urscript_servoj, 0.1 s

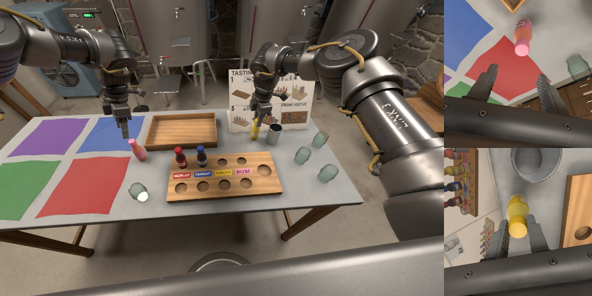R joints 100 11 -128 54 -66 29 41, 671 -236 114, 0 0 -100, -100 -8 0, 27. L joints 114 10 -143 69 -72 37 -102, 605 307 188, -15 25 -96, -86 -50 0, 60. Torso joints 775. Base. Camera 126 -9 615, 63 -7 -77, -12 -99 0
servoj([1.7539, 0.1926, -2.2379, 0.9380, -1.1436, 0.5079, 0.7110]) # right
rq_move(193) # right
servoj([1.9902, 0.1820, -2.4936, 1.2063, -1.2624, 0.6384, -1.7768]) # left
rq_move(115) # left
set_torso([0.775])
set_base([0.000, 0.000, 0.0000])

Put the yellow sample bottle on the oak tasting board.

servoj([1.7530, 0.1907, -2.2394, 0.9348, -1.1434, 0.5095, 0.7097]) # right
rq_move(212) # right
